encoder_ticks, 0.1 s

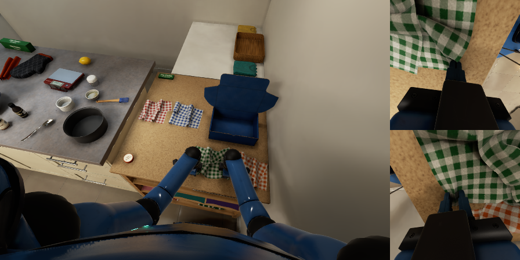R joints -15 6 72 0 -78 -73, 447 -119 14, 0 0 -100, 100 -3 0, 19. L joints -24 8 69 0 -77 -72, 439 59 13, 1 0 -100, -100 9 -1, 1. Torso joints 830. Base. Head 7 56. Camera 99 9 944, 55 7 -83, 12 -99 0
1881,2120,2866,2047,1160,1213,19,1779,2143,2835,2047,1168,1234,1,830,0,0,2048,2126,2686

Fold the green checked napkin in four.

1881,2122,2856,2048,1166,1213,19,1780,2146,2825,2048,1174,1233,1,830,0,0,2048,2126,2686
